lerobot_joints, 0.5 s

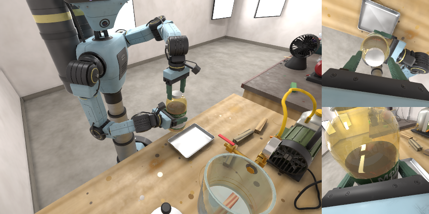R joints -7 -4 18 131 -120 77 -49, 407 -174 119, 70 67 -26, 69 -72 0, 96. L joints 111 -20 -100 57 -64 87 -145, 398 -181 245, 0 0 -100, -64 -77 0, 72. Torso joints 359. Camera 422 -802 636, -12 79 -60, 99 13 -4
{"right_j1.pos": -6.6, "right_j2.pos": -3.6, "right_j3.pos": 17.7, "right_j4.pos": 130.8, "right_j5.pos": -119.8, "right_j6.pos": 77.0, "right_j7.pos": -49.5, "right_grip.pos": 87, "left_j1.pos": 110.8, "left_j2.pos": -20.2, "left_j3.pos": -99.6, "left_j4.pos": 57.2, "left_j5.pos": -64.4, "left_j6.pos": 87.1, "left_j7.pos": -145.0, "left_grip.pos": 65, "t1.pos": 359.1}

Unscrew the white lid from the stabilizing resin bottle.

{"right_j1.pos": -6.6, "right_j2.pos": -3.5, "right_j3.pos": 17.8, "right_j4.pos": 131.1, "right_j5.pos": -119.7, "right_j6.pos": 77.0, "right_j7.pos": -49.3, "right_grip.pos": 78, "left_j1.pos": 110.8, "left_j2.pos": -20.2, "left_j3.pos": -99.6, "left_j4.pos": 57.4, "left_j5.pos": -64.4, "left_j6.pos": 87.0, "left_j7.pos": -144.8, "left_grip.pos": 11, "t1.pos": 359.3}
